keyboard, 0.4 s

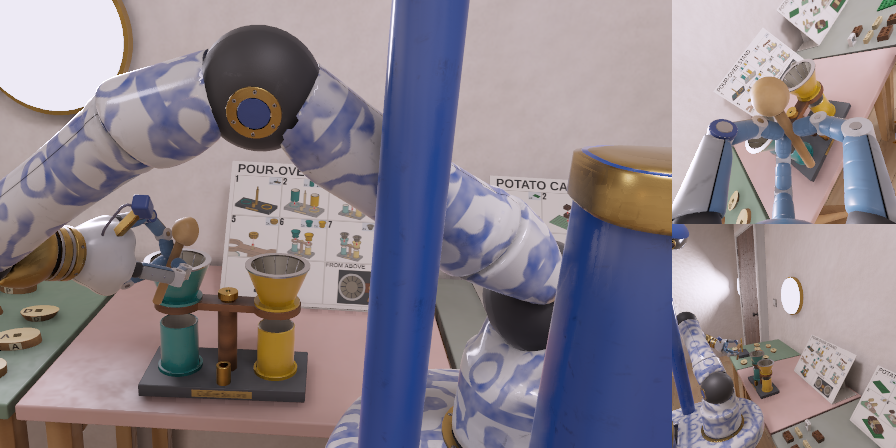R -196 289 732, 54 31 79, 12 90 -43, 8, tips 0 -9 132, 16 10 133, -7 3 132. Base. Camera 537, 2 30 95, 100 -5 0

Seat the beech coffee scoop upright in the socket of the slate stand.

> d16 f70 w25 i7 q1 l15 x8
